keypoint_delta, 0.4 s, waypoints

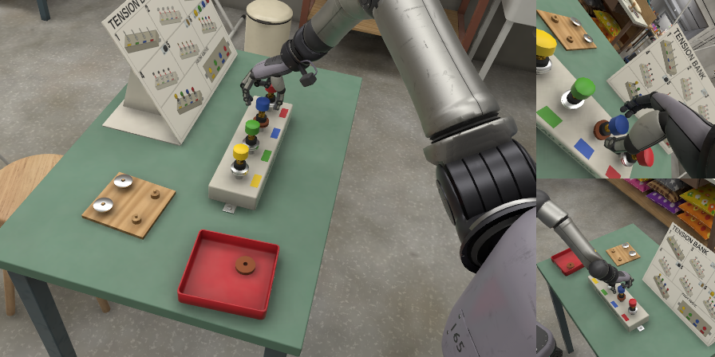R 47 608 846, 0 100 0, -97 0 25, 47, tips 13 9 105, 20 69 106, 5 69 105, -8 34 55. Base. Camera 724, 7 70 71, 100 -10 0

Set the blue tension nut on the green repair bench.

R500500500463500510536500491t500514500i500486500m500486500r500499500 B500500500
